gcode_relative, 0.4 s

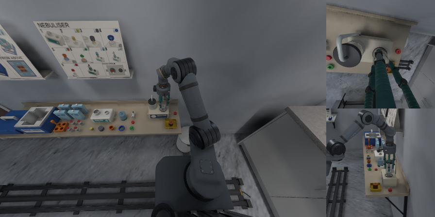R 601 149 148, 0 0 -100, 77 -64 0, 53. Camera 16 167 840, 61 -2 -79, -3 -100 0

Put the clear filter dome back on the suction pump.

G91 G1 X0.3 Y-0.4 Z-2.5 A0.0 B0.0 C0.0 S48.1
